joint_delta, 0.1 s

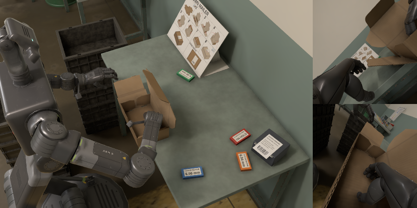R joints 56 29 -84 86 73 -42 -23, 437 -17 17, 2 -1 -100, 26 97 0, 55, tips 15 14 124, 21 85 125, 4 82 125, -12 83 122, -27 86 109. L joints -35 34 -1 120 -54 -14 76, 358 306 75, 67 4 -74, -74 15 -66, 69, tips 15 -4 125, 21 -89 126, 4 -89 126, -13 -90 122, -28 -91 108. Torso joints 373. Base. Camera 72 -1005 1415, 25 60 -76, 91 -41 -3

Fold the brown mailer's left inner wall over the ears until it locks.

R494499496492499503494502t500498501i500498500m500499500r500499500l500499500 L519640436485540460600501t500500500i500500500m500500500r500500500l500500501 B500500500
